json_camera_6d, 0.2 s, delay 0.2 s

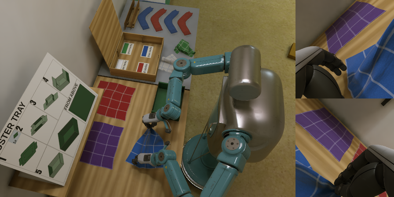R 9 155 1234, -1 52 86, -98 -19 10, 0, tips 14 38 124, 21 47 125, 5 48 125. L -15 347 1200, -1 52 86, 99 11 -6, 79, tips 15 0 125, 21 -94 125, 4 -94 125. Base. Camera 1256, 0 -52 -85
{"right": {"position": [0.009, 0.155, 1.234], "rotation": [-0.212, 0.836, -0.506, -0.977, -0.188, 0.099], "gripper": 0.000, "thumb": [0.014, 0.038, 0.124], "index": [0.021, 0.047, 0.125], "middle": [0.005, 0.048, 0.125]}, "left": {"position": [-0.015, 0.347, 1.200], "rotation": [0.121, -0.849, 0.514, 0.993, 0.108, -0.056], "gripper": 0.079, "thumb": [0.015, 0.000, 0.125], "index": [0.021, -0.094, 0.125], "middle": [0.004, -0.094, 0.125]}, "base": [0.000, 0.000, 0.000]}

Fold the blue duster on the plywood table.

{"right": {"position": [0.009, 0.155, 1.234], "rotation": [-0.212, 0.836, -0.506, -0.977, -0.188, 0.100], "gripper": 0.000, "thumb": [0.018, 0.064, 0.112], "index": [0.018, 0.029, 0.115], "middle": [0.005, 0.040, 0.120]}, "left": {"position": [-0.012, 0.349, 1.217], "rotation": [0.122, -0.849, 0.514, 0.993, 0.108, -0.057], "gripper": 0.078, "thumb": [0.015, 0.000, 0.125], "index": [0.021, -0.093, 0.125], "middle": [0.004, -0.094, 0.125]}, "base": [0.000, 0.000, 0.000]}
